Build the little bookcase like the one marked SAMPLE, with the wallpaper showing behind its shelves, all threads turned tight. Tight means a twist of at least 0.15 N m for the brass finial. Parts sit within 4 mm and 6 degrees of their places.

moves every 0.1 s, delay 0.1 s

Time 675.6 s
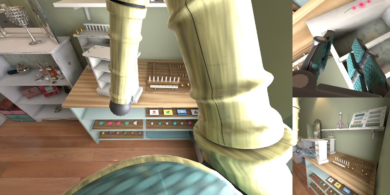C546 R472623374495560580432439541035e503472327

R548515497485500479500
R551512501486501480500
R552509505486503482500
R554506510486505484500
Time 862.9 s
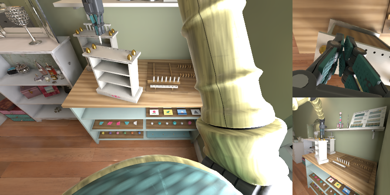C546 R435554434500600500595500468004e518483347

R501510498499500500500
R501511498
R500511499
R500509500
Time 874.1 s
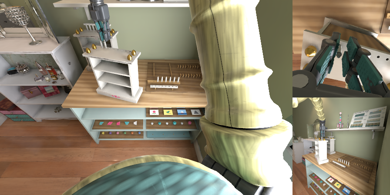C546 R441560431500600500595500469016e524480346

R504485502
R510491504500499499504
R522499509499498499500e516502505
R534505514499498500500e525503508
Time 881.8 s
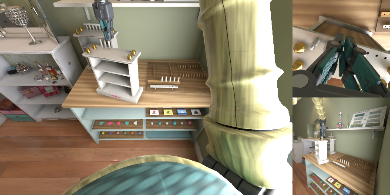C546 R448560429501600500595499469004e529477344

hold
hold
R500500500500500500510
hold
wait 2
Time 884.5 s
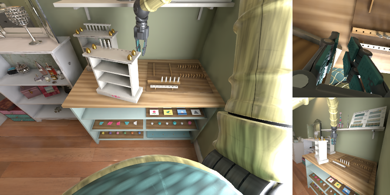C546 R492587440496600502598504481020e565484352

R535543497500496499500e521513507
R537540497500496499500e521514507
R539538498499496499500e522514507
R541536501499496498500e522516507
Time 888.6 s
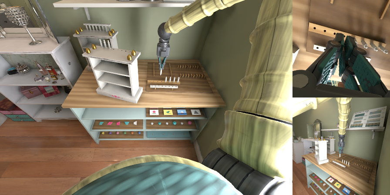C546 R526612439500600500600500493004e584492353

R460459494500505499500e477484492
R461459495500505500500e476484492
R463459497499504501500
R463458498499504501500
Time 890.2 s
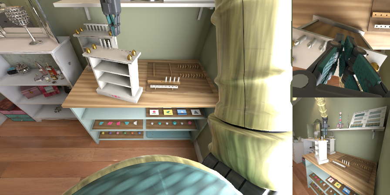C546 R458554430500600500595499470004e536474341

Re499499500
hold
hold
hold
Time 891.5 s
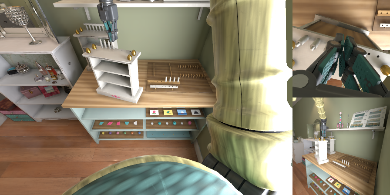C546 R454561428500600501595500468004e534474342

hold
hold
R499500500500500500510
hold
hold
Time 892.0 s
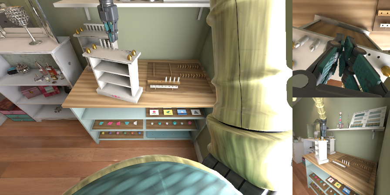C546 R453561428500600501595500468006e533474342

hold
R500498499
R500491499
R501485500
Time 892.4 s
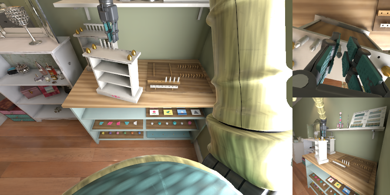C546 R453561427500600501595500468016e533474342

R503485501500499500500e505500500
R507490503500499500504
R518497508500499500500
R529502512500498500500
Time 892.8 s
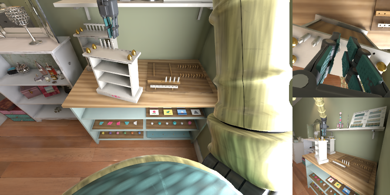C546 R455555428500600501595500469019e535473341

R539509514501497501500
R544515515501496501500e534504507
R544521514501496500500e534507508
R542527512501497500500
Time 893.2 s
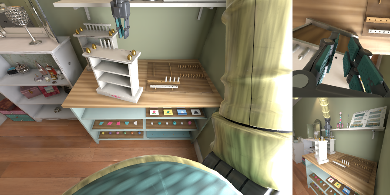C546 R471559434499600501596502473020e547474343

R540531509500497500500
R538533506500496500500
R536537504501496500500
R534539503500496500500e525511508
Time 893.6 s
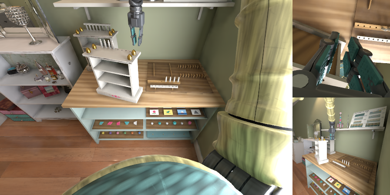C546 R489572438498600502598502479020e559478346

R533539501500496499500e524513509
R532540500500496499500e522513509
R531541499500496499500e521513508
R531540499500495499500
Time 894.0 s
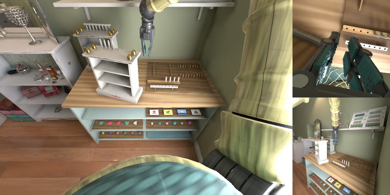C546 R503590439499600502599501485020e570483349

R532539500499495499500
R534538500499496499500
R536537500499496499500
R537535500500497500500e524517506
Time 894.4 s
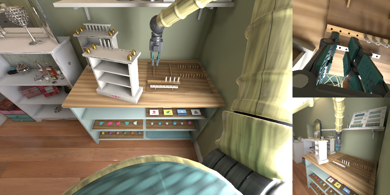C546 R516605439500600501600500491020e578489353

R538531502500498500500e525517505
R537527503e522515504
R529519503e516511502
R519512502e510507501
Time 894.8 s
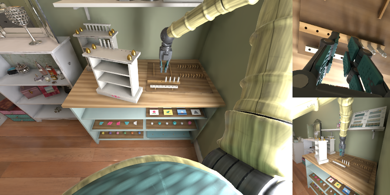C546 R534622440500600500600500495020e588497355

R509504501e504503500
Re501500500
hold
hold
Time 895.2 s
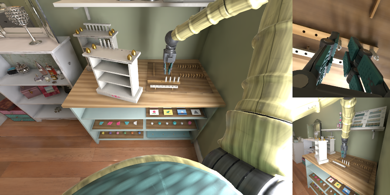C546 R540625440500600500600500495020e591498356

R499500499
hold
hold
hold
R500500499
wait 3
R499508499
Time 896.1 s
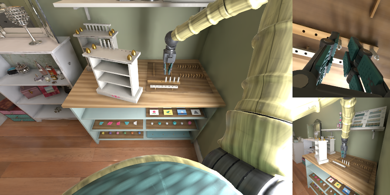C546 R540625440500600500600500495020e591498356

R499517500
R500520500
R500515500
R500507499
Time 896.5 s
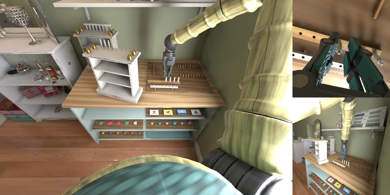C546 R540631440500600500600500495020e590501358

hold
hold
R499500500500500499480
hold
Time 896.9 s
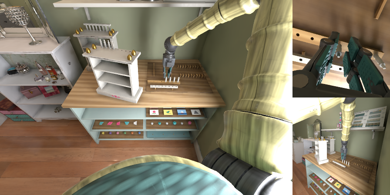C546 R540633440500600500600500495020e589501359

hold
R500499499
hold
hold
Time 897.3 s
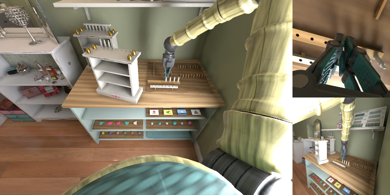C546 R540633440501600500600499495004e588501359

hold
R500488500e507498495
R500476500e509493491
R500468499
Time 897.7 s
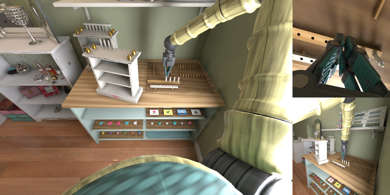C546 R540630440501600500600499495004e590501358

R498467499
R495473499500500500500
R492479497
R483478495500501500500
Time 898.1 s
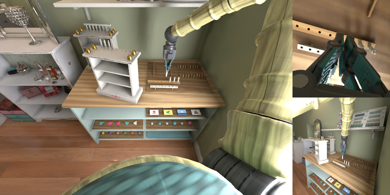C546 R538617440501600500600499495004e591495353

R473472493500503500500e487486493
R465465492500504500500e483484493
R463462493500503500500e479483492
R464462494499503500500e478483492
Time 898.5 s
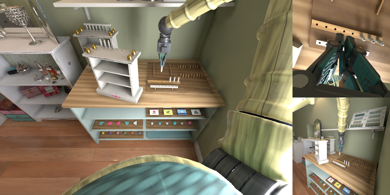C546 R526604437501600500600499491004e586489350

R464462495499503500500e479484493
R465461496500504500500e478485493
R465460497500504500500e478486492
R466460497500503500500e478488493
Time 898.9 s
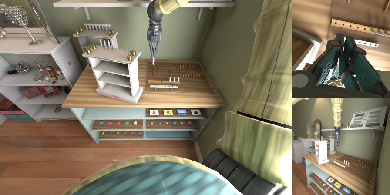C546 R511587435501600500599499485004e576482346

R465460499500503500500e477488493
R465461499500504500500e475489494
R464462498500504500500e474490494
R462464497500504501500e473491494
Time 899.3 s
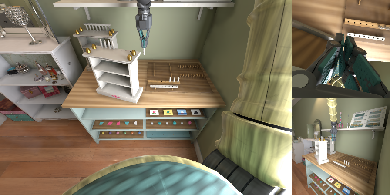C546 R496570435501600500598499480004e566476343

R460466495500504501500e472493495
R457472492500504500500e470494495
R454479488500504500500e468494495
R454487485500504500500e469495494
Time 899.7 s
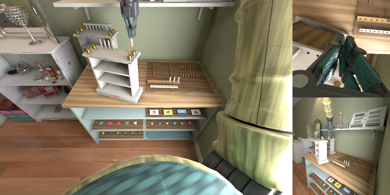C546 R478556432501600500597499474004e553473341

R457493483500504501500e472496494
R468499486500503501500e480497496
R479501490e487498497
R490502495e494500499
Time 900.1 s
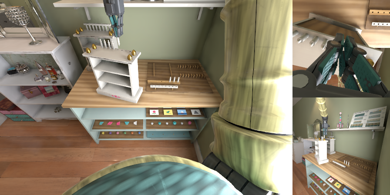C546 R461554426500600500595500469004e541471339

R497501498500501500500e499500500
Re501500500
R500499500500500500500
R500500500
R500505500
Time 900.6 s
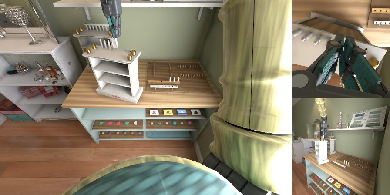C546 R460554425500600500595500469004e539471338

R500511499
R500512499
R500510500
R500508500
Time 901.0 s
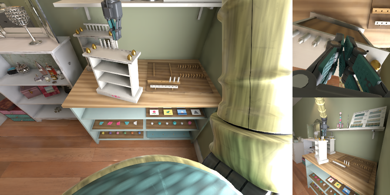C546 R460558425500600500595500469004e539471339

R499507500
R499504499
R500501499
hold
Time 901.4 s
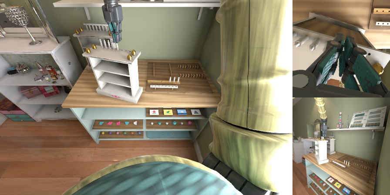C546 R460561425500600500595500469004e538472340

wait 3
R500500500
hold
hold
R500500500500500500510
hold
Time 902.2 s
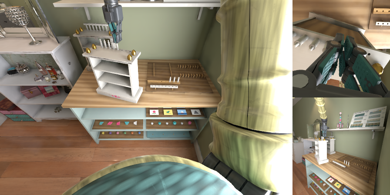C546 R460561425500600500595500469004e539472340

hold
hold
R499498500
R499491500
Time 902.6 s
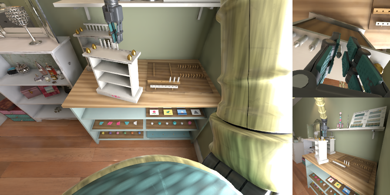C546 R460561425500600500595500469016e539472340

R500484500
R503485501
R507491504501500501504
R516499511501499501500
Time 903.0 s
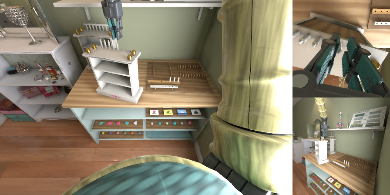C546 R460556426500600500595500469016e539471339

R526505517501498501500e521506508
R535514521502497501500e527508511
R540521523502497502500e529508511
R539527519502497502500e529509510
